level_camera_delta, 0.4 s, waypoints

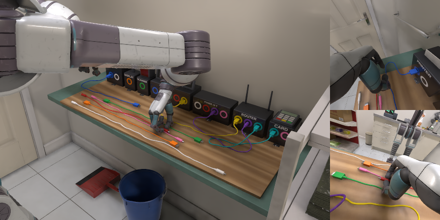R -2 719 1053, 19 96 -21, -72 -1 -69, 0, tips 25 50 133, 26 79 134, 9 54 93. L -378 620 1416, 13 96 25, 84 2 -54, 13, tips 24 -35 133, 26 -82 135, 9 -54 93. Base. Camera 730, 0 51 86, 100 0 0

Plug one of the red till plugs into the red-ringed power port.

R500505500500500500500t504523485i505477488m500500494 L500501501500500500501t500501500i500500500m500500500 B500500500
